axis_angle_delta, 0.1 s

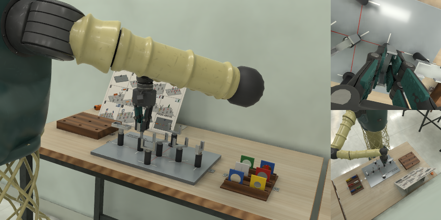R 602 -149 112, 0 0 -100, -8 100 0, 14. Base. Camera -590 -910 590, 84 47 -28, 51 -86 9

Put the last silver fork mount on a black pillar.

position: -0.1 0.1 -1.0; rotation: 0.64 -0.69 0.34 0.1; gripper: 0.0
base: 0.0 0.0 0.0
